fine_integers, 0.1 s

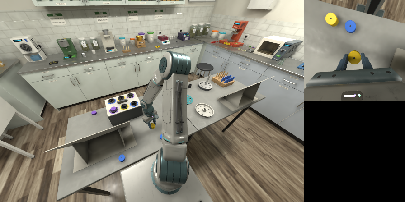R 387 -73 917, -24 -9 -97, -33 94 -1, 40. Base. Camera -3 115 1623, 64 -30 -71, -42 -91 0
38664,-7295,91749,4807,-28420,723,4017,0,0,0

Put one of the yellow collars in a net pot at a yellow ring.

39415,-6649,96341,4793,-28400,705,3422,-1,0,-3
